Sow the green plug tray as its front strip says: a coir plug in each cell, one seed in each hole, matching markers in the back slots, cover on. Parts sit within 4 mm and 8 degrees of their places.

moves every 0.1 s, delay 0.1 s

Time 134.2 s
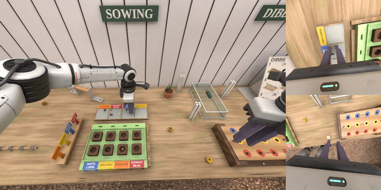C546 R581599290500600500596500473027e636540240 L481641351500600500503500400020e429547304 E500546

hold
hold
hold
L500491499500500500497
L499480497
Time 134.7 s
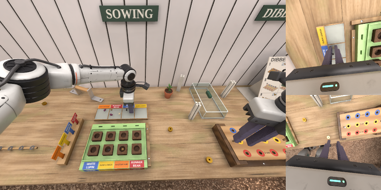C546 R581599290500600500596500473027e636540239 L481641351500600500503500400011e429547304 E500546

Re500499500 L492469489e482476498
L484467476e470469494
L475478463
L468493452
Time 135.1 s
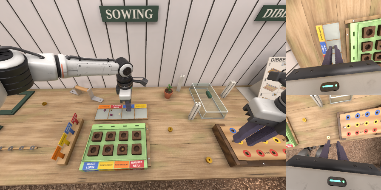C546 R581600290500600500596500473027e636540239 L478630346500600501503501400011e421538302 E500546

L465500448
L466500448e456491478
L466500448e458491475
L465501448e459494472
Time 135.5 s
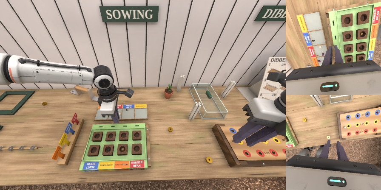C546 R581600290500600500596500473027e636540239 L464628324500600501503501400011e401533294 E500546

L465501448e460497469
L467502449e464500468
L473506458
L480510470
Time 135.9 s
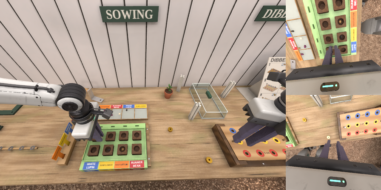C546 R581600290500600500596500473027e636540239 L449629302500600501503501400011e383531281 E500546

L489510484
L496507494
L499504499
hold
